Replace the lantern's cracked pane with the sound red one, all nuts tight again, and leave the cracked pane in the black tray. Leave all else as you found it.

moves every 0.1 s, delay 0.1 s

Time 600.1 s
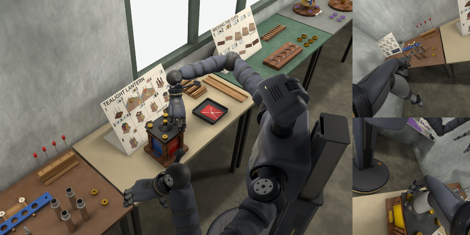C545 R501775516500600501512501401020t515529624i524565625m506564626r490540566l479539559e562730578 L472734391500600500597500474096t515512623i521394624m504394625r487393622l472396602e515745334

R500501501500503500500t500505498i499498499m500497498l500500499
R500501501500506500500t501510497i499496498m500495497r500500497l500500498
R500500500500513500500t501512496i499494498m500494497l500500497
R500500500500521500500t501511497
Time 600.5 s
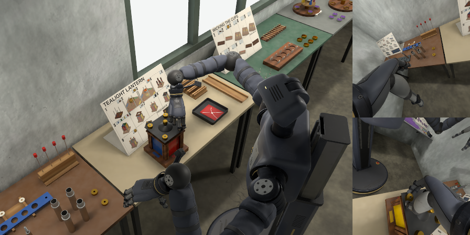C545 R501775516500600501507500400018t515530624i523564625m506564625r490540565l479539558e564730578 L472734391500600500597500474096t515512623i521394624m504394625r487393622l472396602e515745334

R500500500500532500500r500500497l501501498e525495510
R500500501500543501500l501501498e531487510
R500500501500547501500r500500497l501501498
R500500500500545500500
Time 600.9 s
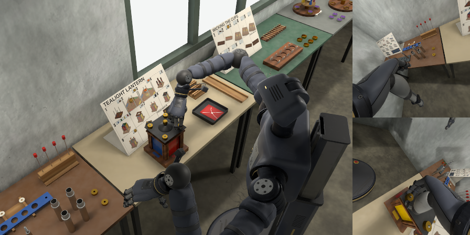C545 R501775516501600501470501405018t515531624i523564625m506563625r491540562l479540556e573727582 L472734391500600500597500474096t515512623i521394624m504394625r487393622l472396602e515745334

R499500500500542500500r499500497l500500498
R499500501500541501500
R499500501500542501500e499487498
R499500501500542500500r500501498l500501498
